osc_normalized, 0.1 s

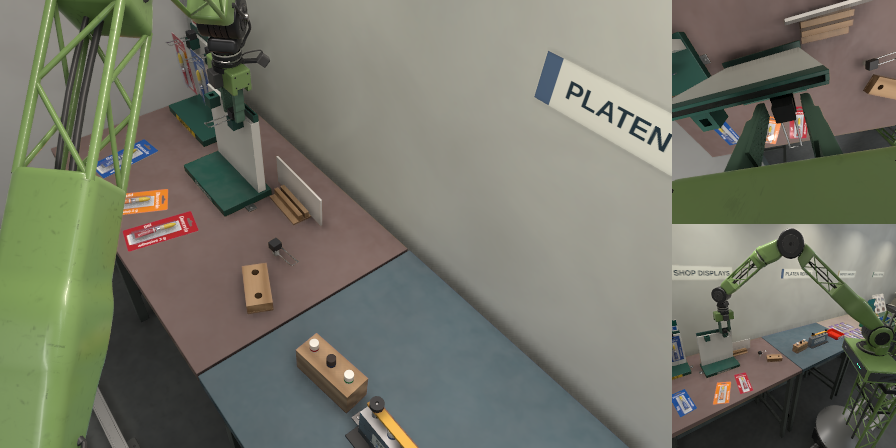R 978 -88 1058, -1 1 -100, -79 -62 0, 42. Base. Camera -131 -332 1844, 70 0 -72, 2 -100 1

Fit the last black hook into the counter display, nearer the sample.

[0.000, 0.000, 0.037, 0.000, 0.000, 0.000, 0.20, 0.000, 0.000, 0.000]
